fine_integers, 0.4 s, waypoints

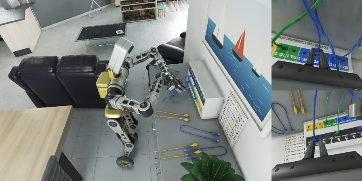R 546 -50 1184, 70 10 -70, -15 99 -1, 15. L 607 170 1005, 72 12 -69, -18 98 -1, 15. Base. Camera 451 -1068 2114, -18 72 -67, 98 15 -10
54649,-4976,118427,-1851,23447,643,1472,60749,17048,100499,-2124,23187,802,1472,0,0,0

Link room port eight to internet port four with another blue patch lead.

54652,-4981,118439,-1851,23452,639,0,63162,17812,100886,-2125,23190,798,0,-1,0,0
